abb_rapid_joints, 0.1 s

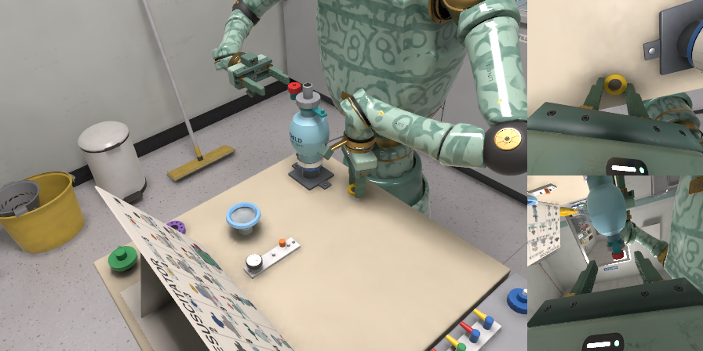R joints 18 58 -39 124 151 -48 -77, 331 -86 209, 0 100 -3, -100 0 1, 66. L joints 54 48 -85 132 83 -106 -91, 292 167 18, 0 -1 -100, -47 -88 1, 38. Torso joints 314. Base. Camera 881 707 712, -41 -66 -63, -80 59 -10
T_ROB_R: MoveAbsJ [18.3,57.7,-38.5,124.5,150.9,-47.8,-76.7], vmax, fine, tool0;
T_ROB_R: g_MoveTo 65.8;
T_ROB_L: MoveAbsJ [53.9,47.6,-85.5,131.7,83.1,-106.4,-90.8], vmax, fine, tool0;
T_ROB_L: g_MoveTo 38.1;
Set_torso [314.0];
Set_base [0.0,0.0,0.0];

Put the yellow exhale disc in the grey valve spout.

T_ROB_R: MoveAbsJ [18.2,57.7,-38.5,124.5,151.0,-47.9,-76.8], vmax, fine, tool0;
T_ROB_L: MoveAbsJ [59.5,47.7,-85.1,136.0,91.3,-111.0,-86.1], vmax, fine, tool0;
T_ROB_L: g_MoveTo 33.1;
Set_base [0.0,0.1,0.0];
